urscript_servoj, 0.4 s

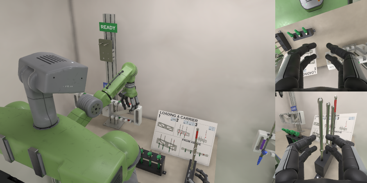R joints 56 11 7 66 124 -107 29, 530 -418 174, 85 53 0, 53 -85 0, 24, tips 18 -20 146, 18 20 146, -18 19 146, -18 -20 146. L joints -16 65 43 8 69 -158 -22, 649 29 413, 0 0 -100, 29 96 0, 26, tips 18 21 147, 18 -21 146, -18 -21 146, -18 21 146. Torso joints 823. Base. Camera -274 -407 1056, 82 34 -46, 39 -92 2
servoj([0.9835, 0.1987, 0.1291, 1.1604, 2.1722, -1.8692, 0.5108]) # right
rq_move(206) # right
set_thumb([0.018, -0.020, 0.146]) # right
set_index([0.018, 0.020, 0.146]) # right
set_middle([-0.018, 0.019, 0.146]) # right
set_ring([-0.018, -0.020, 0.146]) # right
servoj([-0.2867, 1.1267, 0.7581, 0.1470, 1.2006, -2.7579, -0.3805]) # left
rq_move(203) # left
set_thumb([0.018, 0.021, 0.147]) # left
set_index([0.018, -0.021, 0.146]) # left
set_middle([-0.018, -0.021, 0.146]) # left
set_ring([-0.018, 0.021, 0.146]) # left
set_torso([0.823])
set_base([0.000, 0.000, 0.0000])

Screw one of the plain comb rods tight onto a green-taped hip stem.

servoj([0.9542, 0.1998, 0.1287, 1.1598, 2.1544, -1.8263, 0.4892]) # right
rq_move(222) # right
set_thumb([0.018, -0.016, 0.146]) # right
set_index([0.018, 0.013, 0.144]) # right
set_middle([-0.018, 0.012, 0.145]) # right
set_ring([-0.018, -0.013, 0.144]) # right
servoj([-0.2873, 1.1254, 0.7611, 0.1456, 1.2010, -2.7586, -0.3793]) # left
set_thumb([0.018, 0.021, 0.146]) # left
